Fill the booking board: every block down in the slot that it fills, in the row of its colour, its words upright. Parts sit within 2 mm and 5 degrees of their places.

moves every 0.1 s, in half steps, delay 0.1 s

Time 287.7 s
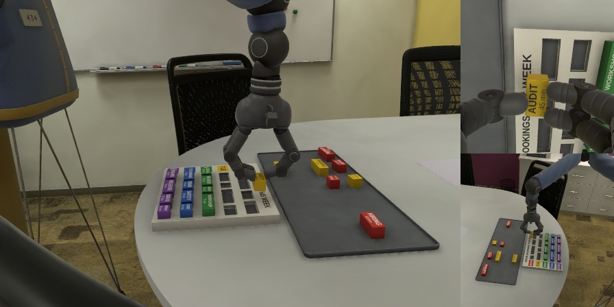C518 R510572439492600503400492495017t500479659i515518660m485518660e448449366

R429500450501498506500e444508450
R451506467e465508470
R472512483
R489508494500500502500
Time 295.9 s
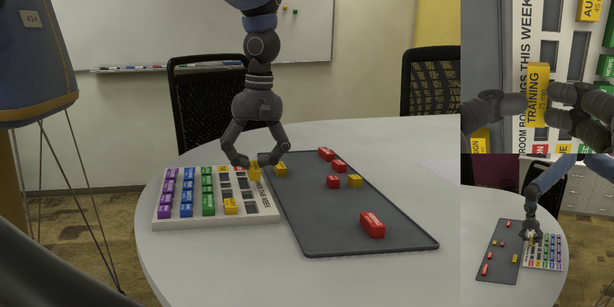C518 R508572456492600502401492493017t500479659i515518660m485518660e455445375

R447506463499500504500e464506461
R469512479499500504500
R487508494
R496500501500500502500
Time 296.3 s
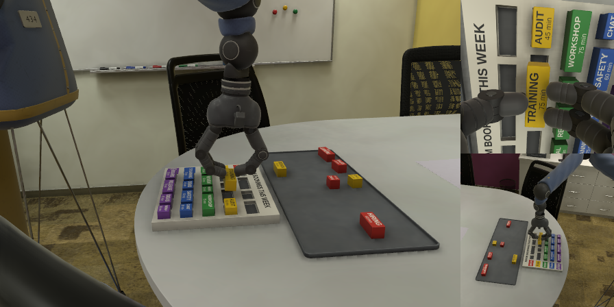C518 R496574448490599502401490493017t500479659i515518660m485518660e447445366

hold
hold
R498508500500500502500
R498518500
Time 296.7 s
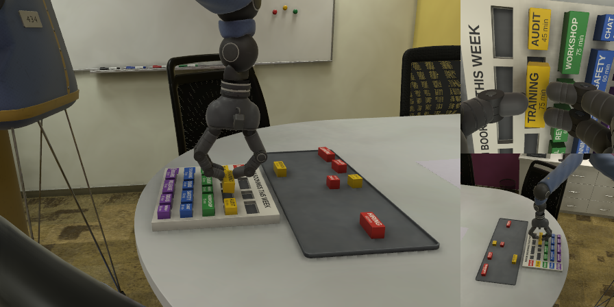C518 R496574447489599502401489493017t500479659i515518660m485518660e447446366

R498520502
R498512502
R498506502
R500504500
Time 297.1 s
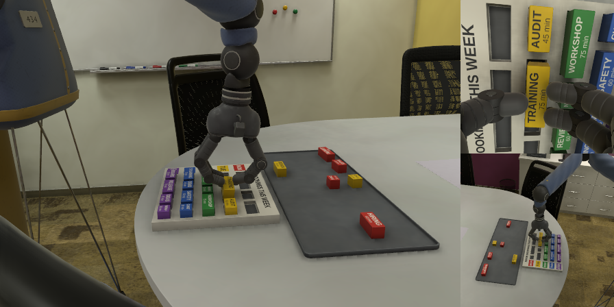C518 R496578447488599502401488493017t500479659i515518660m485518660e448448367

R500504500
R500502500
R498502500497500493500
R496504501496500487500
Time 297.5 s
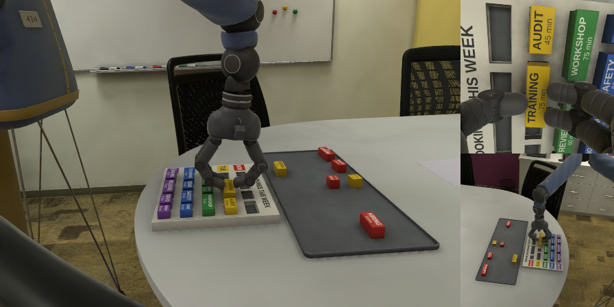C518 R496579447488599502401488493017t500479659i515518660m485518660e448449367

R493506503496500485500
R491504503496500487500
R495502503497500491500
hold
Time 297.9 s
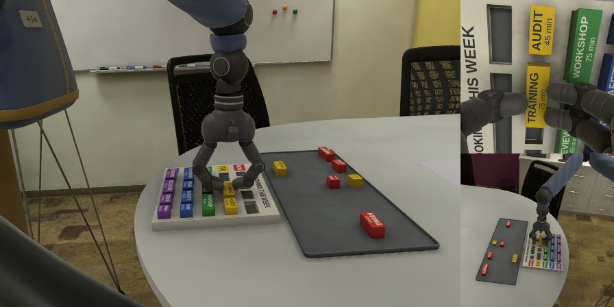C518 R496581447497600499400497493017t500479659i515518660m485518660e447449365

hold
R498496502
Rm500498500
R498498502t500501500i500499500m500499500
Rt500499500i500501500m500501500
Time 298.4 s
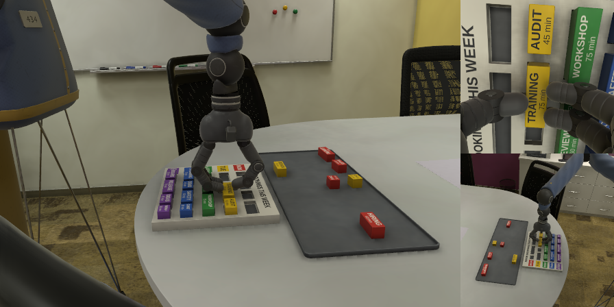C518 R495581447498600499400498493017t500479659i515518660m485518660e447449365

Rt500497500i500502500m500502500
R500496502i500503500m500503500
R500484502
R506472503t500498500i500504500m500504500
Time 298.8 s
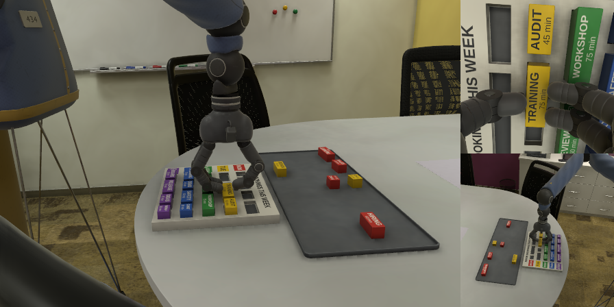C518 R496581447498600499400498493022t500477659i515520660m485520660e446449365

R533468510t500498500e512482514
R564472519500498500500e529482531
R591480527e545488548
R599492529500498498500e548500553
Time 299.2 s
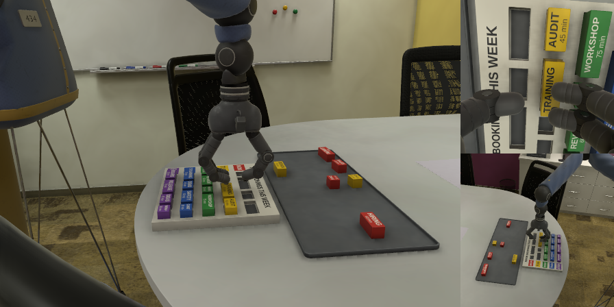C518 R503576449498600499400498493026t500475659i515523660m485523660e449446368

R605496530500498498500e551502559
R605498528500498498500
R603498529500498498500
R603496527501498496500
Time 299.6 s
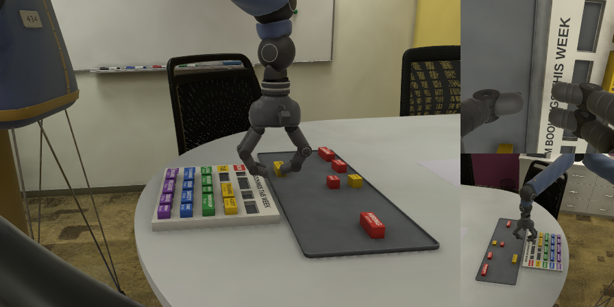C518 R524576454498600500400498491027t500475659i515524660m485524661e460446381

R603496527
R603498527501498496500e550510577
R605498530
R605498530499498496500
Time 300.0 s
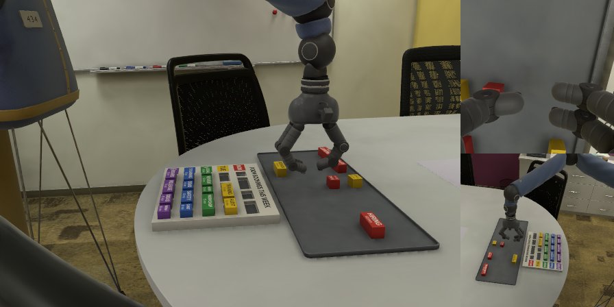C518 R546575459498600500401498490027t500475659i515524660m485524660e470447395

R597500526498498498500
R585502522
R558508516
R529514509501498496500
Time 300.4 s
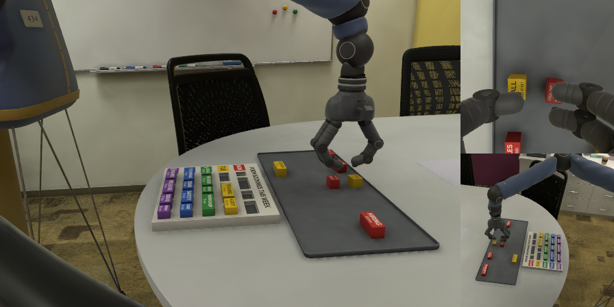C518 R567576464498600500401498489027t500475659i515524660m485524660e480450414

R508510503
hold
R498496502
hold
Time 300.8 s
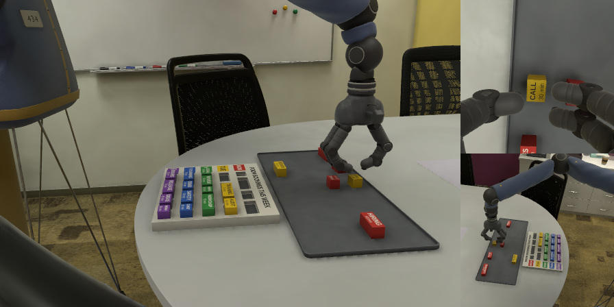C518 R572578465500600501401500488027t500475659i515524660m485524660e481453417

R500500502
R500508500
R500518500
R500522500498498500500
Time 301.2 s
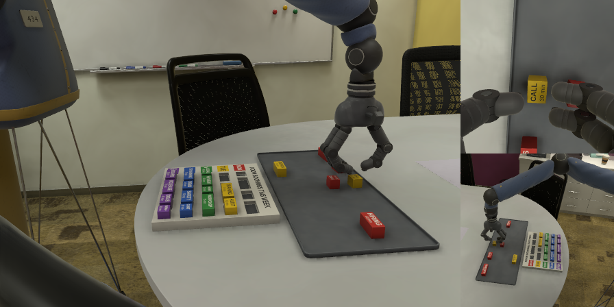C518 R572580465500600501401500488027t500475659i515524660m485524660e482453417

R498518502t500506500i500496500m500495500
R497510504t500507500i500495500
Ri500495500m500494500
R498500502t500503500i500495500m500494500
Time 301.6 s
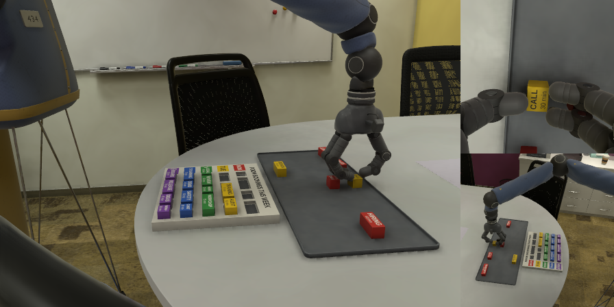C518 R572583465500600500401500487018t500480659i515520660m485520661e482456418

Rt500499499i500499500m500499499
Rt500501498i500499499m500498498
hold
Rt500503498i500498499m500498499
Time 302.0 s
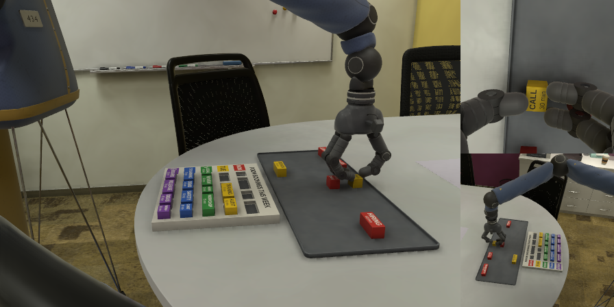C518 R572583465500600500401500487017t500479658i515519659m485519660e482456418

Ri500498500
R498496502t500503499
R498484502
R494470501
R476448500502502500500e491470482
R453438500502502502500
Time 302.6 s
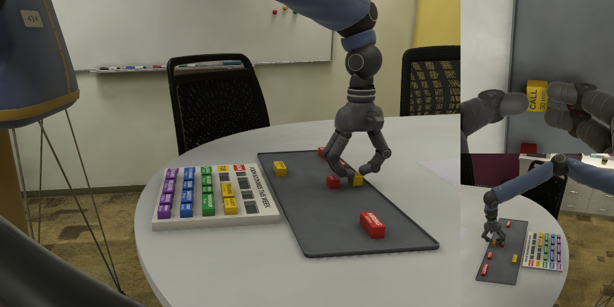C518 R572581465500600500401500487017t500480659i515519660m485519660e482454417

R423450497501502504500
R399474497501502506500
R389492496503502507500
R387496495503502507500e463496431
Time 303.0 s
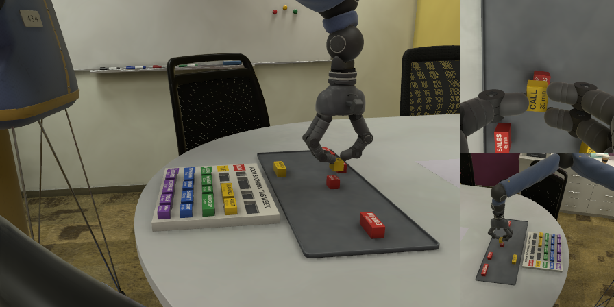C518 R557572465498600501401498489017t500480659i515519660m485519660e476447405

R385498497505504509500e463502433
R385496497e462502437
R385498497503502509500e462504439
R385498497503502509500e463508443
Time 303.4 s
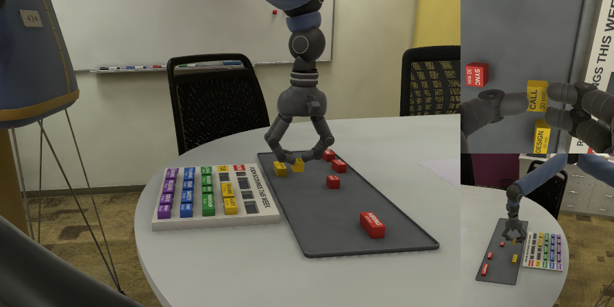C518 R531572464495600503401495491017t500480659i515519660m485519660e465445387

R387498495503504509500e461508443
R385498495503504509500e459510442
R391500498503502507500e462514449
R403502498503502507500e467512458
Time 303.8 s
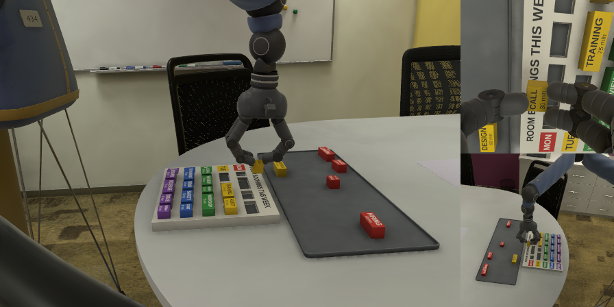C518 R511572463491599505401491493017t500480659i515519660m485519660e458446378

R429508498
R458512499
R481508503
hold
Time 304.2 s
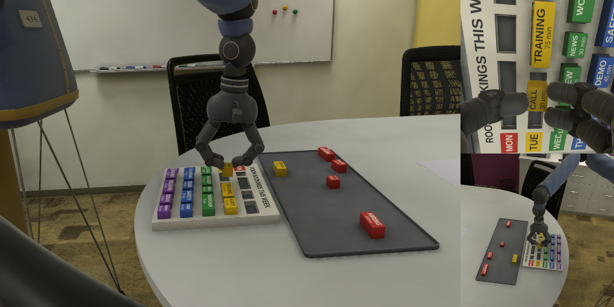C518 R495574463489599507401489493017t500480659i515519660m485519660e453448372

R500498502500500502500
hold
hold
R498508500502500502500
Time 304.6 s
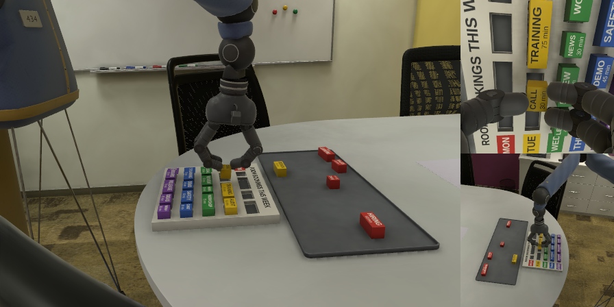C518 R495574463488599507401488493017t500480659i515519660m485519660e453449372

R500518500501498504500i500497499m500497500
R500518500
R500512502
R498508502
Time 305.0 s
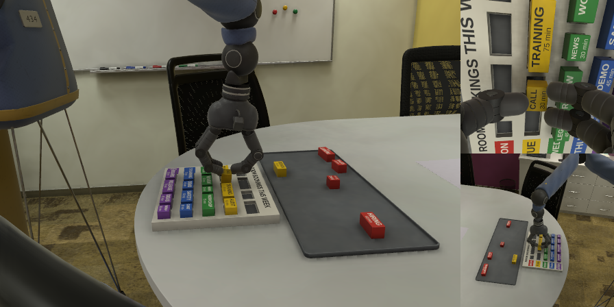C518 R495577463486599507401486492017t500479659i515519660m485518661e454451373

R498506502
R500504502
R500504500
R498504502495500493500
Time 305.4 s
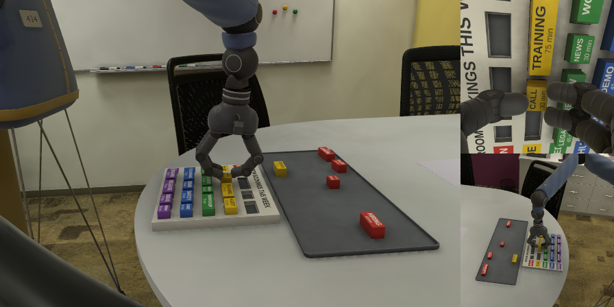C518 R495580463486599507401486492017t500479659i515518660m485518661e455452373

R495504503492500487500
R493504507490500484500
R493504505490500486500
R495500505493500491500
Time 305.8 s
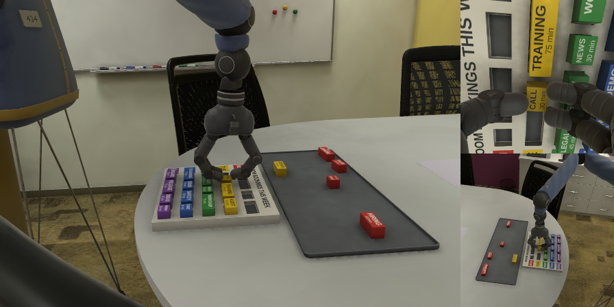C518 R495581463494600502400494493017t500479659i515518660m485518661e456452374

hold
hold
hold
R498498502t500501499i500499499m500499499
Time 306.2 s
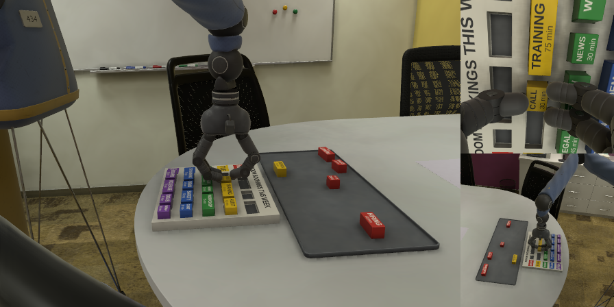C518 R495581463497600500400497493017t500479659i515518660m485518661e456451374

R498500502t500500501i500499500m500499500
Rt500498500i500502500m500502500
R498496502t500497500i500503500m500503500
R500484502e498488500
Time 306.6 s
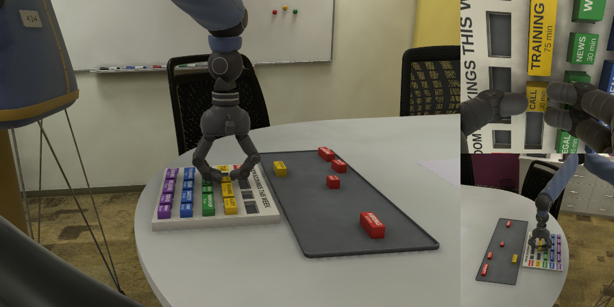C518 R494581463497600500400497493020t500478659i515520660m485520661e456452374

R505472507t500497500i500504500m500504500
R528468527m500504500
R553472547m500503499
R575482563498500498500t500499500
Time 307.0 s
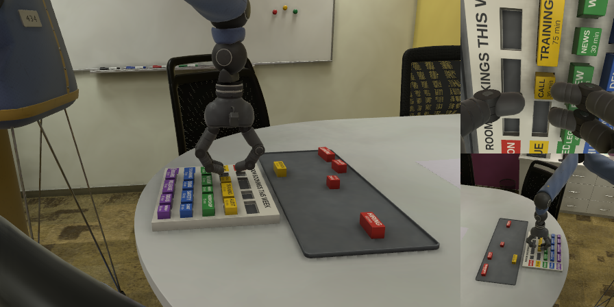C518 R498577466497600500400497493026t500475659i515523660m485523661e457449376

R583492571499502496500e554498576
R585496573e553502580
R581498570501502496500e548506577
R578500566
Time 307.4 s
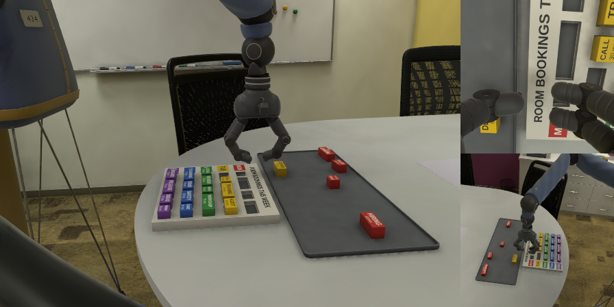C518 R519575482498600500400498494027t500475659i515524660m485524660e471447396

R569502560
R550506543
R526512525501500496500
R509508510
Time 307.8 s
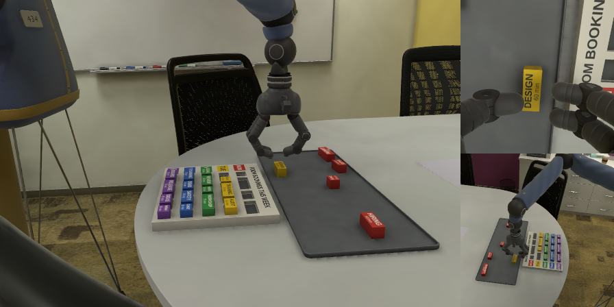C518 R530577491499600500400499495027t500475659i515524660m485524660e476449406

hold
hold
hold
R500512502
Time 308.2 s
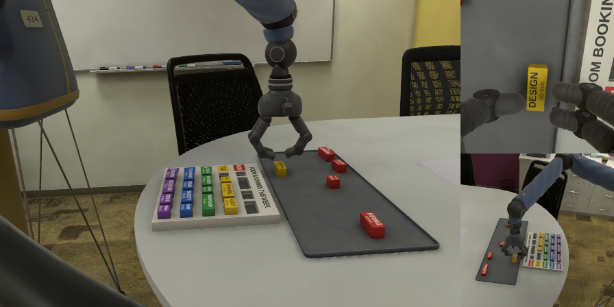C518 R530578491500600500400500494027t500475659i515524660m485524660e477450407

R500524502500502500500
R498526502
R498518502t500505500i500495500m500496500
R498510502t500506500m500495500
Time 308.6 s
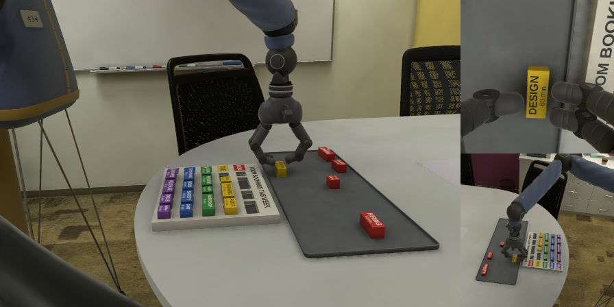C518 R530583491500600500400500495025t500476659i515523660m485524660e478454408

Ri500495500m500495500
R498500500t500503500i500495500m500495500
Rt500498500i500499500m500495500
Rt500499499i500499499m500499500
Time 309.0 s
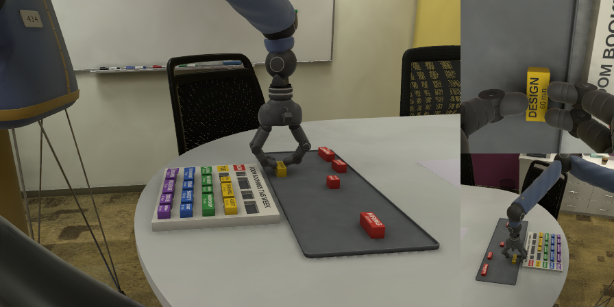C518 R530584491500600500400500495017t500479659i515519661m485519660e478454408

Rt500501498i500498498m500499499
R500500502t500503498i500497498
Ri500497499m500499499
R498496502t500503499
R498486502
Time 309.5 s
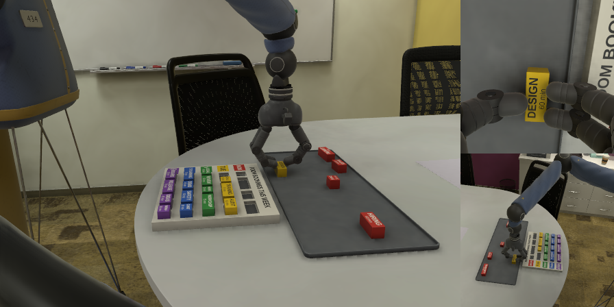C518 R530584491500600500400500495017t500479658i515518660m485518659e478454408

R496472501
R483450495500500502500m500498500e490470486
R464438488501498504500e482464473
R435450477501498506500e475472457
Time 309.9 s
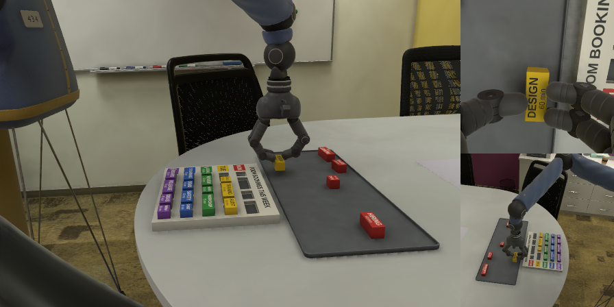C518 R528577490499600500400499495017t500479658i515518660m485518660e477451406

R412472467501498508500e469488444
R401488461502498511500e466500439
R401496461502498512500e466506439
R405500464502500511500e465512441
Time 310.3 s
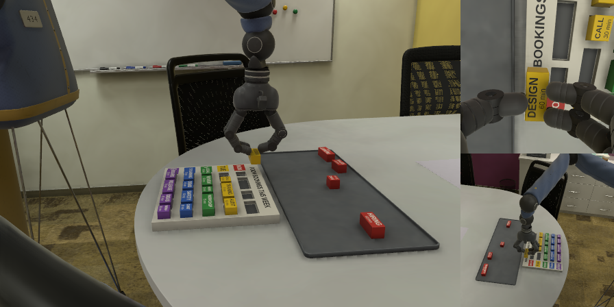C518 R510572483494600502400494494017t500479658i515518660m485518660e470446395

R416502472503500509500e468508450
R439506480501500508500e479512466
R463510490e491514482
R486508498
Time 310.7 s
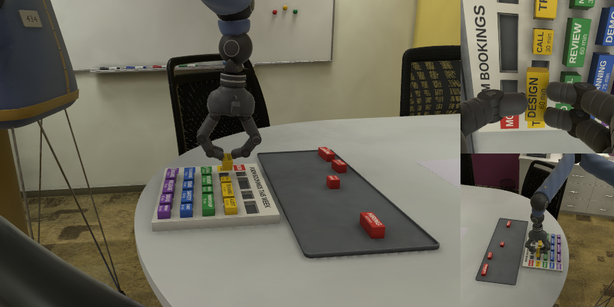C518 R495573478489599503401489493017t500479658i515518660m485518660e464447385

hold
hold
hold
R498508502499498504500
R497518504499498506500
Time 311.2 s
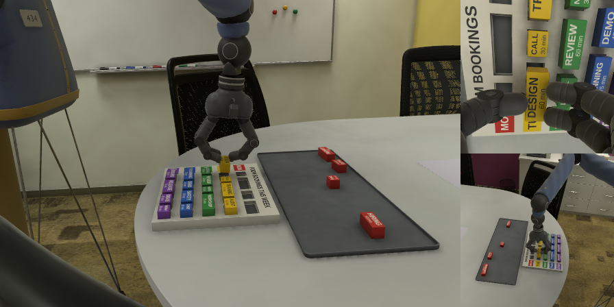C518 R494574477488599503401488493017t500479658i515518660m485518660e464449385

R497518504499498504500
R498512502
R498508502
R498506502
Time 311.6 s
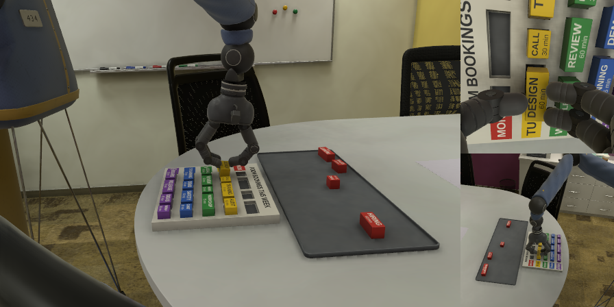C518 R494578477485599502401485492017t500479658i515518660m485518660e465451386

R500504500
R502502498500500498500
R498504500497500493500
R493504503496500487500
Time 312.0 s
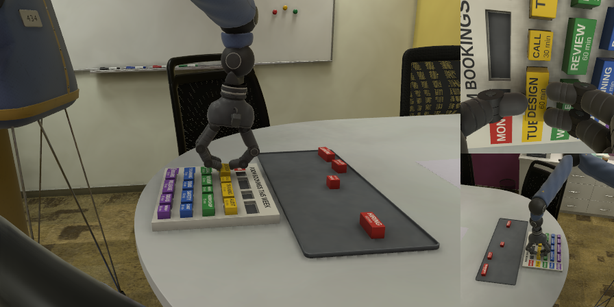C518 R494580477486599503401486492017t500479658i515518660m485518660e465452386

R491506505496500485500
R493504503496500485500t500503499m500497498
hold
R498498502
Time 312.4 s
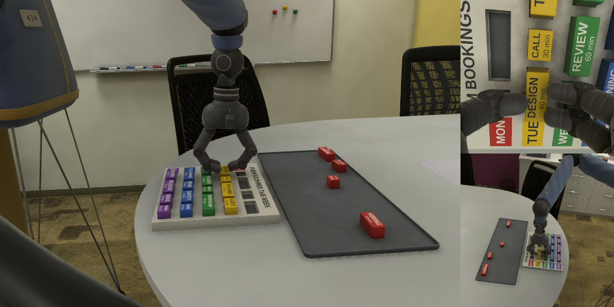C518 R493581477496600500400496492017t500479659i515518660m485518660e465452385

hold
hold
R498498502t500502499i500499499m500499499
R498500502t500501500i500499500m500500501
Rt500498500i500502500m500502500
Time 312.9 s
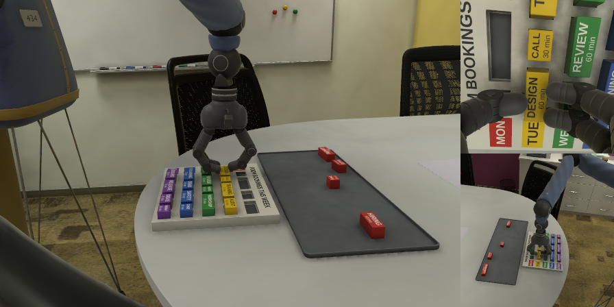C518 R493581477496600500400496492017t500479659i515518660m485518660e465452385

R498496502t500497500i500503500m500503500
R500484502
R505470495t500498500i500504500m500504500e493480495
R527468474t500498500i500504500m500504500
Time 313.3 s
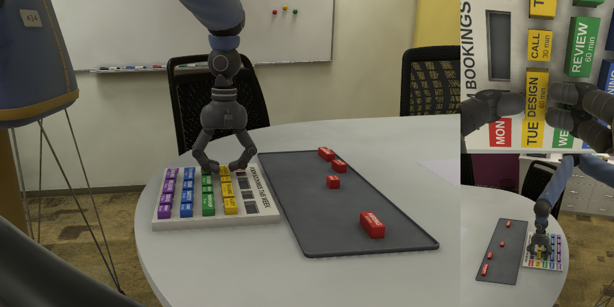C518 R493580477496600500400496492022t500476659i515520660m485520660e464450385

R553472450498502498500
R572484431
R580492424500502498500
R582498421e478500472
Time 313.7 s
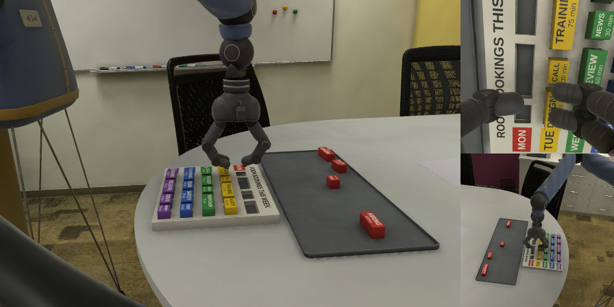C518 R503576468496600499400496493027t500474659i515524660m485524660e461448381

R582496423500502498500e485500481
R582496423e490498488
R580496422499502496500
R582498421
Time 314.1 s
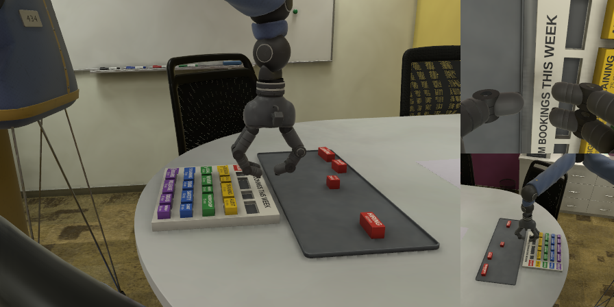C518 R523576449497600500400497494027t500474659i515524660m485524660e457447376

R580498422498502498500
R580498422498502498500
R580496424499502496500
R580496422499502496500e515508517
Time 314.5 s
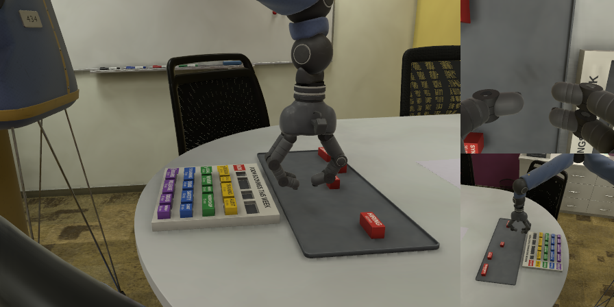C518 R538576434497600500400497496027t500474659i515524660m485524660e457448376

R580496422e520508524
R577498428499502496500e524508528
R570502435
R548508455
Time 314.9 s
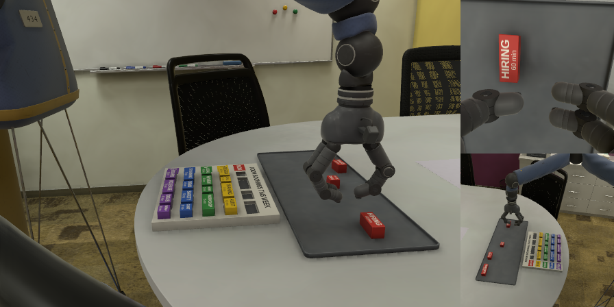C518 R556576415499600501400499497027t500474659i515524660m485524660e462450382

R524514476
R507510493
R502500500
hold
